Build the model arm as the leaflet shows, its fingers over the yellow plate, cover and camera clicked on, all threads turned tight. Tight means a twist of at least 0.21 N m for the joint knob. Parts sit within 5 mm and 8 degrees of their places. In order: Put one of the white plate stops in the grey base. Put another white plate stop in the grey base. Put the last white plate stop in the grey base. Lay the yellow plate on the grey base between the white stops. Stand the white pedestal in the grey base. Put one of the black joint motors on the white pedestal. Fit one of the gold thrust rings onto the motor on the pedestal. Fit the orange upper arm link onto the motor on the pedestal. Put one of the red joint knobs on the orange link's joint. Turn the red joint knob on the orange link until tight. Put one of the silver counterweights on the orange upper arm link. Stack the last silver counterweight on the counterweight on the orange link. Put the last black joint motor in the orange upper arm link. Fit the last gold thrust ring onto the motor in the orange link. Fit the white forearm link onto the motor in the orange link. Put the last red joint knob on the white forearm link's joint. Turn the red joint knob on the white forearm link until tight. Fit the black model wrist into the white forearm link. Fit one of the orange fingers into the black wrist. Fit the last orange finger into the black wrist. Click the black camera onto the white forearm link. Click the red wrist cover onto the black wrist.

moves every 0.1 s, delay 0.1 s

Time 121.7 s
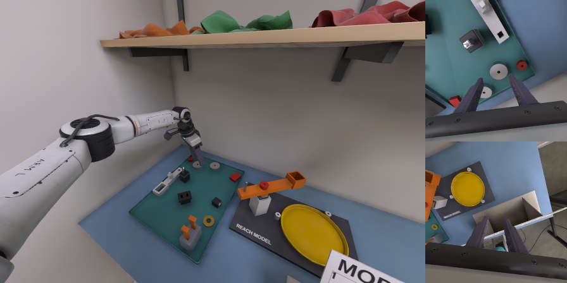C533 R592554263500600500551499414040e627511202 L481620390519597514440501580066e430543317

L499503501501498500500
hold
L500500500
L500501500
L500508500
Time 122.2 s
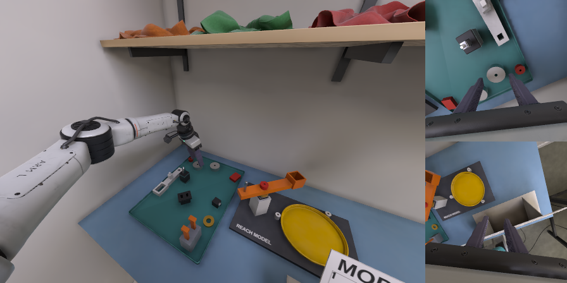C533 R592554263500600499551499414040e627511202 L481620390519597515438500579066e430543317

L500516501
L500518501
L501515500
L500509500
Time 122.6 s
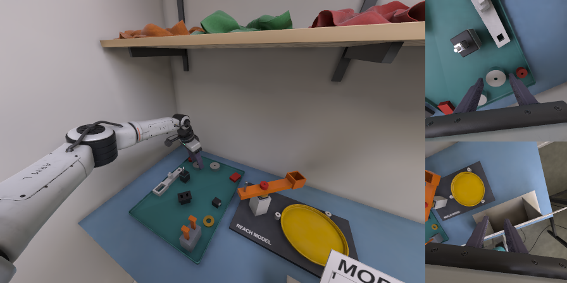C533 R592554263500600499551499414040e627511202 L481626390519597515438500579066e431546317

hold
hold
L500500500500500500460
L500500500500500500460
L500500500500500500460
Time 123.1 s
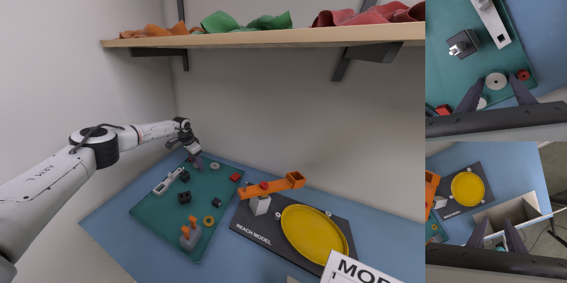C533 R592554263500600499551499414040e627511202 L481628391519597515439500579066e431547317

hold
L500500500500500500490
L500500500500500500490
L500500500500500500490
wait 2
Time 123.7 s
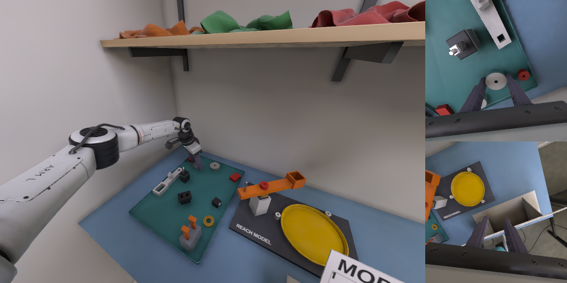C533 R592554263500600499551499414040e627511202 L481628390519597515439500579051e431547317

L500491500
L501481498
L507474491
L514472481
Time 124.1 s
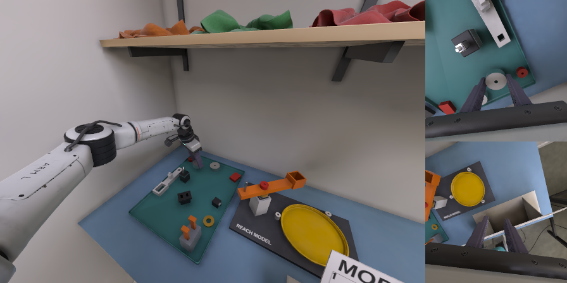C533 R592554263500600499551499414040e627511202 L482623390519597515439500579051e430545317

L519471472
L523470467500501500500e488477497
L524471465e492477497
L524471465
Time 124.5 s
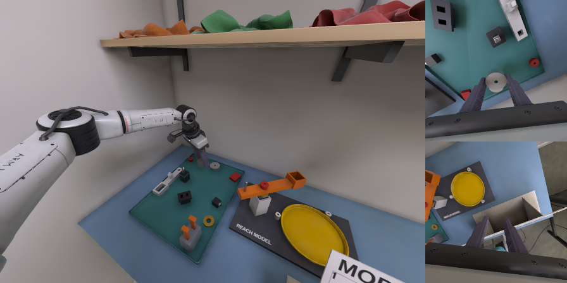C533 R592553263500600499551499414040e627511202 L491611377519597516439499579051e424536316

L525472465
L525472465499501500500
L525472465
L525472465
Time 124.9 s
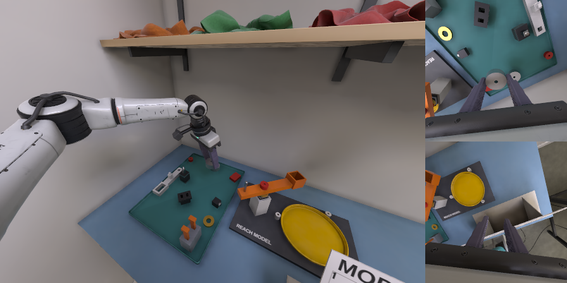C533 R592553263500600499551499414040e627511202 L501599361519597515440499580051e423528314

L525472464
L525471465500501499500
L525472465
L525472465
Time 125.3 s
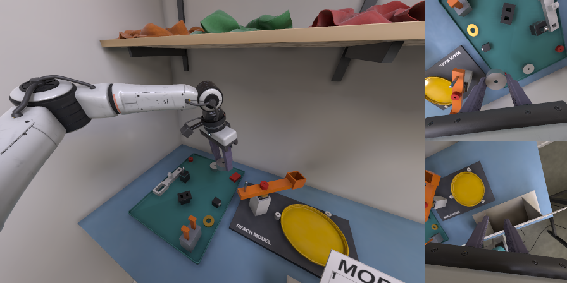C533 R592554263500600499551499414040e627511202 L512586345520597515440499580051e426521314

L524474465e519481497
L524477466499501500500e519481496
L521489470
L518500475
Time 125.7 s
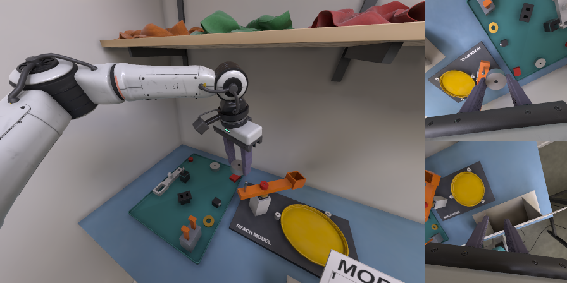C533 R592554263500600499551499414040e627511202 L524576329519597514441500581051e436512312

L511510484
L505515493
L501511498
hold
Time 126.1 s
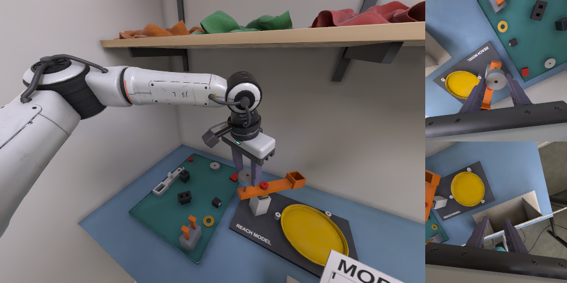C533 R592554263500600499551499414040e627511202 L527581324520597514441500581051e439514313

hold
hold
L500500500
hold
L501502500501500500500
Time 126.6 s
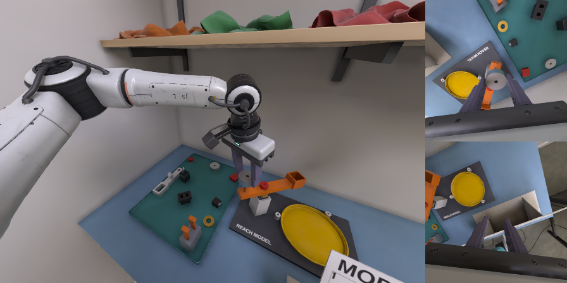C533 R592554263500600499551499414040e627511202 L527582324520597514441500581051e439514313

L501503500
L500505499
L499505500
L499503500
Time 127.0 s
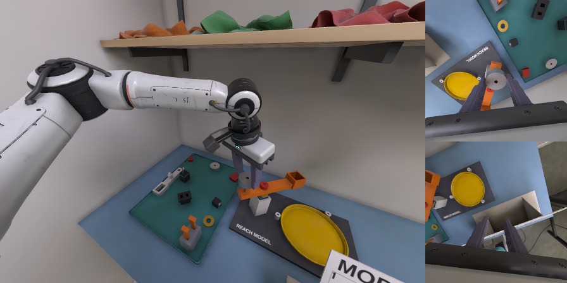C533 R592554263500600499551499414040e627511202 L527584324519597515441500581051e439514313

L500500500
hold
hold
L500505500
L500512500
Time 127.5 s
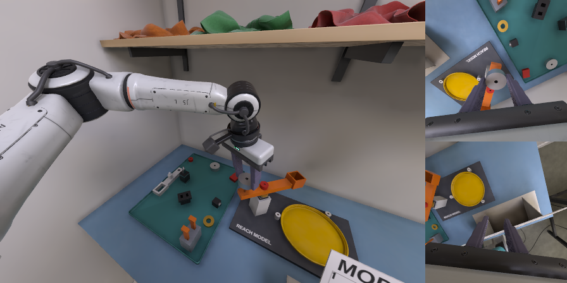C533 R592554263500600499551499414040e627511202 L527585324520597515441500581051e439515313

L500516499
L500517500
L500515500
L500511500
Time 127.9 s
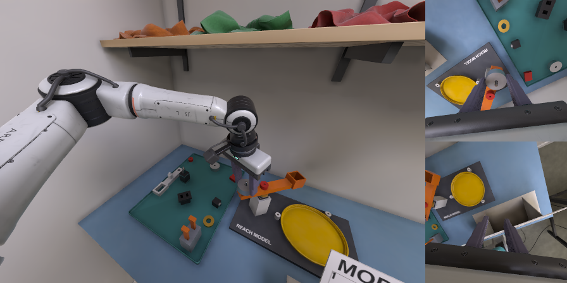C533 R592554263500600499551499414040e627511202 L527593324520597515441500581051e439519314

L499506499
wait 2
L500500500
L500501500500500500510
L500501500500500500509
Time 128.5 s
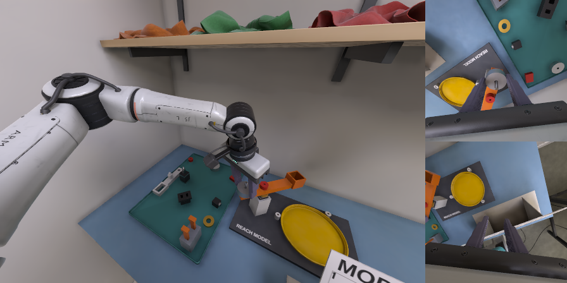C533 R592554263500600499551499414040e627511202 L527594324520597515441500581051e439519315

hold
hold
L500499500
L500489500
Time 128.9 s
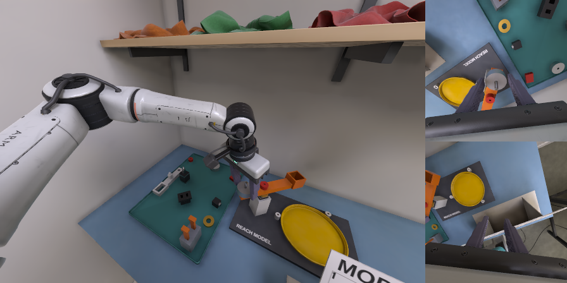C533 R592554263500600499551499414040e627511202 L527595324520597515441500581060e439520315

L500478501
L501473505500499500500
L502474511500497500506
L503487522500496500500e507494498
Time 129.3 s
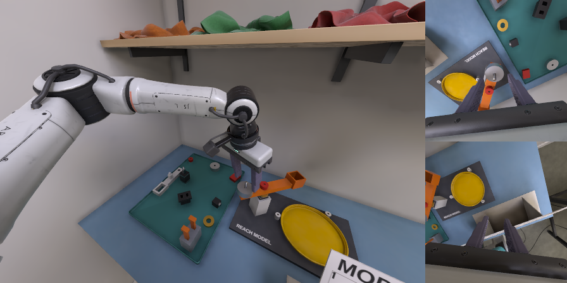C533 R592554263500600499551499414040e627511202 L528584327520597515439500579060e439515314

L505502533500495500500
L505513542500494500500
L504520545500493500500
L500523546500492500500
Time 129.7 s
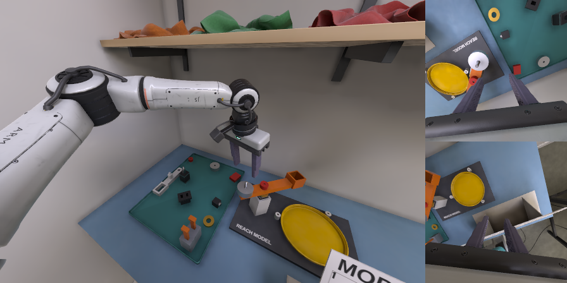C533 R592553263500600500551499414040e627511202 L529587341518597516433500575066e443517314

L496523545501492500500
L491524544501493500500
L485525543501493500500
L480525541501492499500
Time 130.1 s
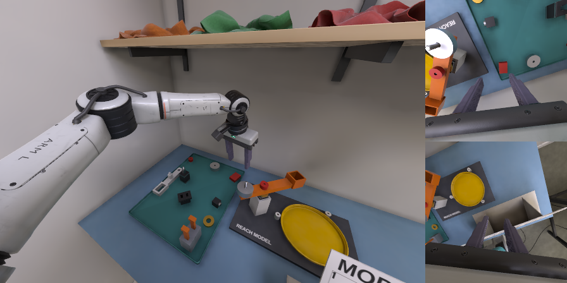C533 R592553263500600500551499414040e627511202 L526599363515597518424500565066e449528316

L476524538501493499500
L471523536501493500500
L469523533501492500500
L468524530501492500500
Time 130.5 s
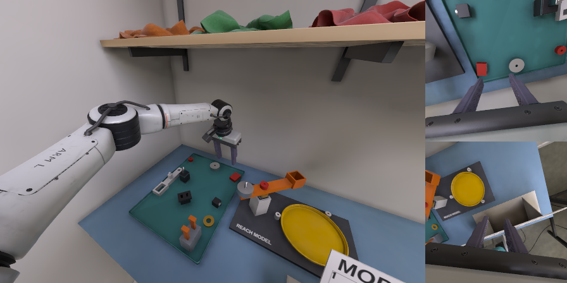C533 R592553263500600500551499414040e627511202 L514609379514597520417500556066e448535317

L470525526501493500500
L479523518501495500500
L489519510
L496511504500499500500
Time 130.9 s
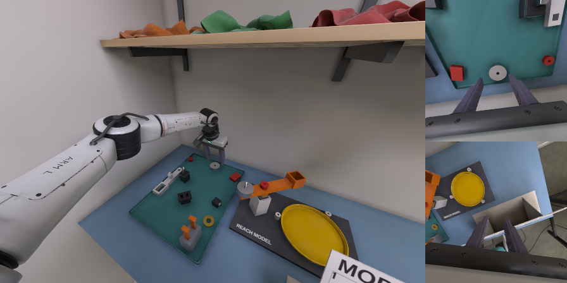C533 R592553263500600500551499414040e627511202 L504618387512597521413500550066e447540317

hold
hold
hold
L500508501501500501500
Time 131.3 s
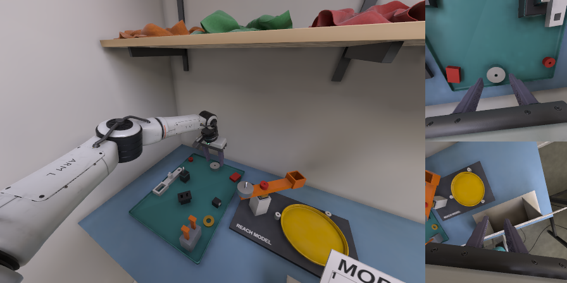C533 R592553263500600499551499414040e627511202 L504620388512597521413500549066e448542317

L500516501
L501519501
L500516501
L500509500
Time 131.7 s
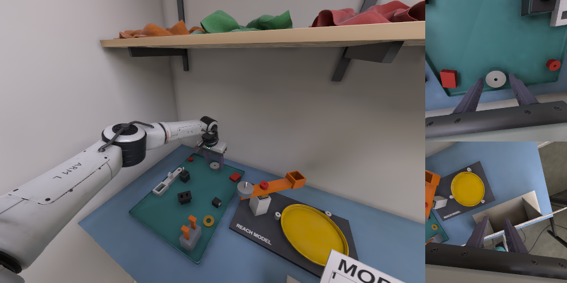C533 R592553263500600499551499414040e627511202 L504628388511597521413499549066e450546317

hold
hold
L500500500500500500460
L500500500500500500460
L500500500500500500460
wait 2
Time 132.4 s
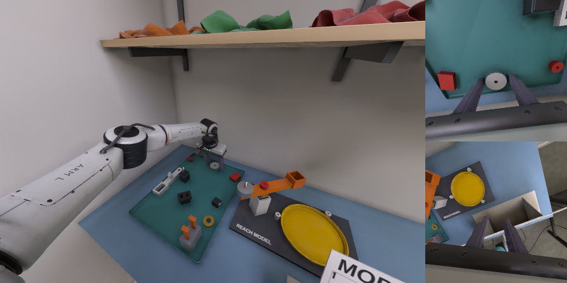C533 R592553263500600499551499414040e627511202 L504628388512597522413499550059e450547317

L500500500500500500460
L500500500500500500490
L500500500500500500490
L500500500500500500490
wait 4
L500490500
L501480498
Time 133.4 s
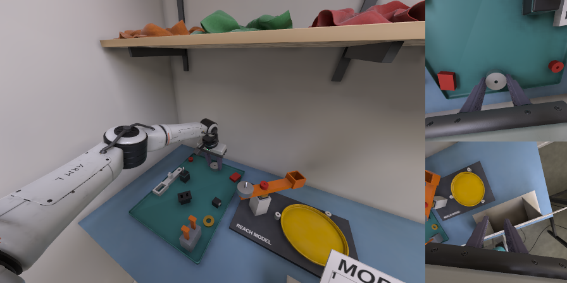C533 R592553263500600499551499414040e627511202 L504628388511597522413499550050e450547317

L505472489
L508469478
L511467469e482471500
L513467464499501500500
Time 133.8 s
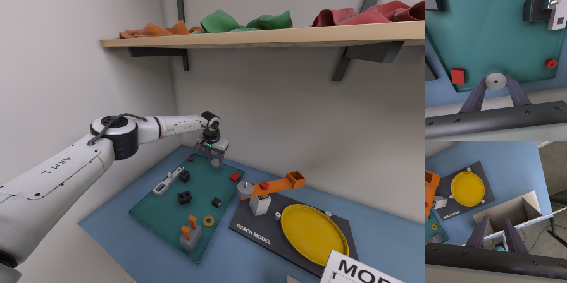C533 R592553263500600499551499414040e627511202 L506618383511597522413499549050e444539318

L514468461499501500500
L514468461
L514468461
L515468461
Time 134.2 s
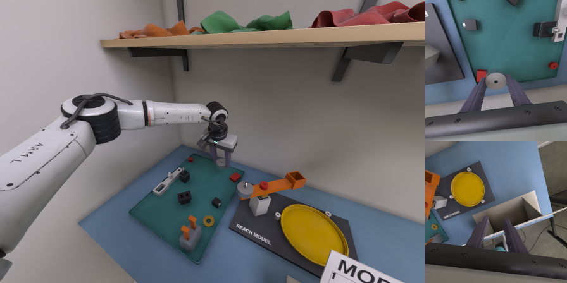C533 R592554263500600499551499414040e627511202 L512604367512597522414499550050e438528317

L515468461499501500500
L515468461
L515468461
L515468461500501500500
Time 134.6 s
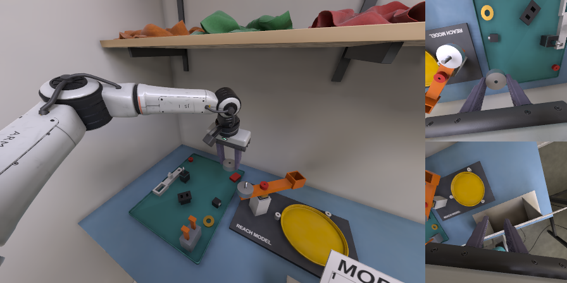C533 R592554263500600499551499414040e627511202 L519589347512597521414499551050e438517314

L515470461
L514474462e509480492
L512485468e509484493
L510498475
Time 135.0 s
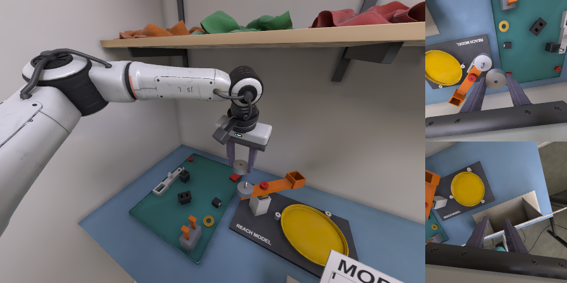C533 R592554263500600499551499414040e627511202 L524578332512597521414499552050e441510311

L506510484
L503515493
L501510498
L500503499500501499500
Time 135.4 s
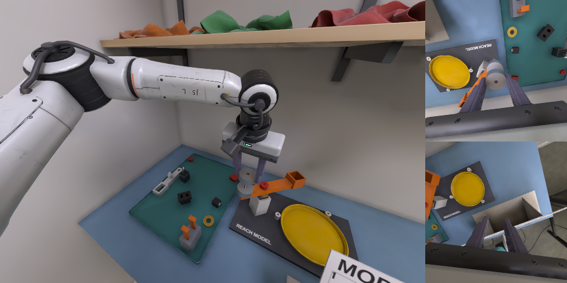C533 R592554263500600499551499414040e627511202 L527580324512597521414499552050e444509311

hold
L500499500500500500500
hold
L500499500
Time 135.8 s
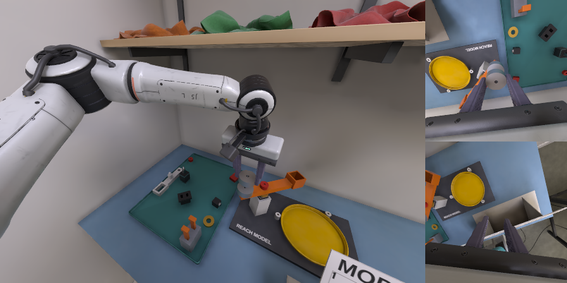C533 R592554263500600499551499414040e627511202 L527581324513597521415500552050e444510311

L500501500
L500504500500499500500
L500506500
L500505500
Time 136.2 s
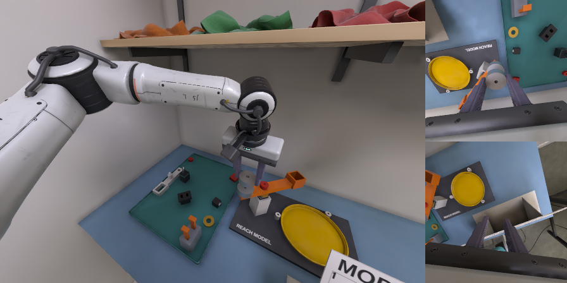C533 R592554263500600499551499414040e627511202 L527583324512597521414500551050e444510312

L500503500
hold
hold
hold
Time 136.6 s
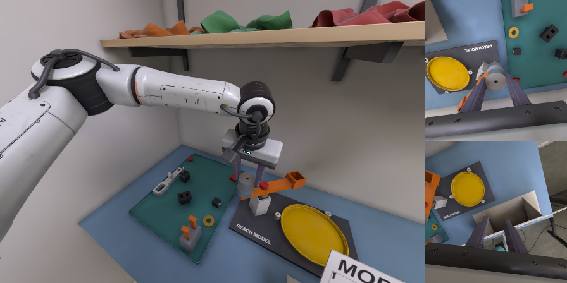C533 R592554263500600499551499414040e627511202 L527584324512597521414500551050e444511312

L500505499
L500510499
L500512500
L500509500
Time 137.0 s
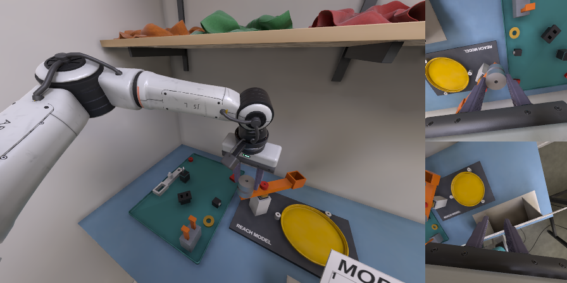C533 R592554263500600499551499414040e627511202 L527588324512597521414500551050e444512312

L500505499
hold
hold
L500500500
L500501500499500500510
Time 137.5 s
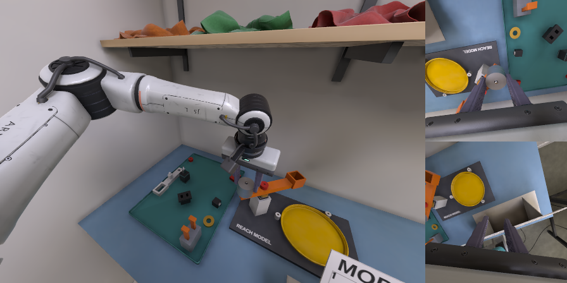C533 R592554263500600499551499414040e627511202 L527589324512597521414500551050e444513313

hold
hold
hold
L500498500
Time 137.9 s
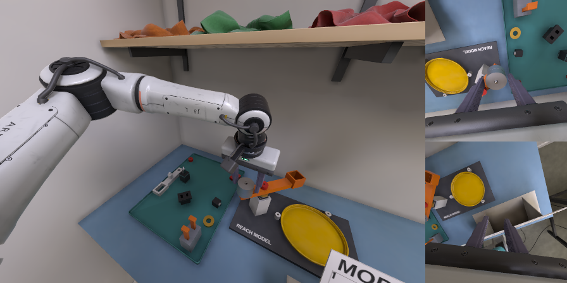C533 R592554263500600499551499414040e627511202 L527590324512597521414500551060e444513313

L500488500
L499477501
L495472504501501500500
L489475508502501499488
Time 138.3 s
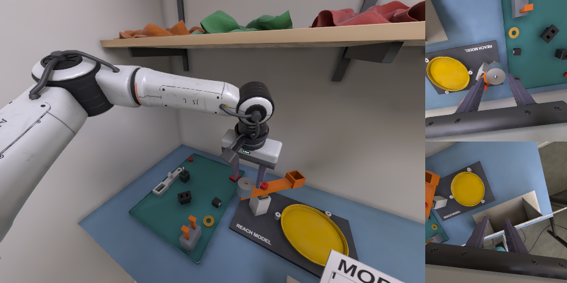C533 R592554263500600499551499414040e627511202 L526581325512597521414500552060e443510312

L478487516502501499500
L467500524502501499500
L460510529503501498500
L458515530504501498500e456512496
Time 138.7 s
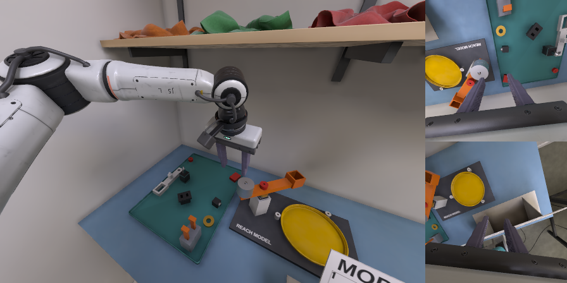C533 R592554263500600500551500414040e627511202 L515579333515596524415500553048e433511311

L458516530503501498500e458514494
L459516530503501498500e460516492
L459518530504501498500e462517490
L459517530504502498500e464517488
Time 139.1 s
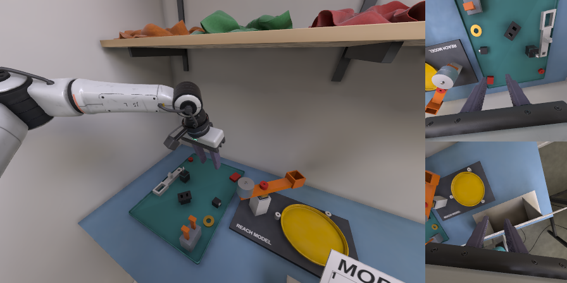C533 R592553263500600500551500414040e627511202 L494587348519594529416500555048e409519308

L458517530503502498500
L458517530503501498500
L460520529504501498500
L463521527504501498500
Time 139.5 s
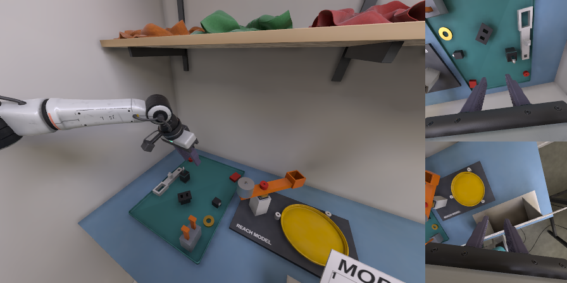C533 R592553263500600500551500414040e627511202 L478594360523592533418500557048e398525303

L473521519
L484518512502500500500
L493511505
hold
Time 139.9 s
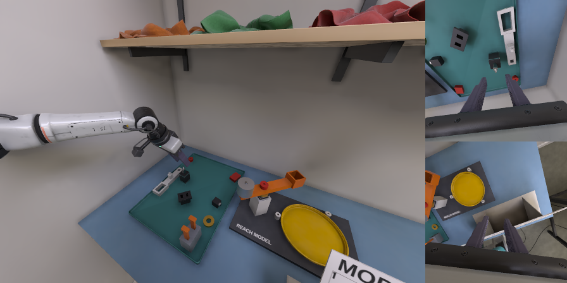C533 R592553263500600500551499414040e627511202 L468603368525590536418500558048e392532299

hold
hold
L501507500
L501514500500499499500
